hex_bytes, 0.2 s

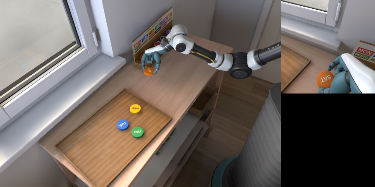R -20 756 852, -25 89 -38, -84 0 54, 32, tips 16 12 124, 15 74 125, 6 45 63, -10 42 56, -22 42 51. Base. Camera 848, -6 74 68, 100 8 0

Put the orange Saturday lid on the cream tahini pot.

6098DE70074D80B980D3C800800800800800800800800800800800800800800800800800800
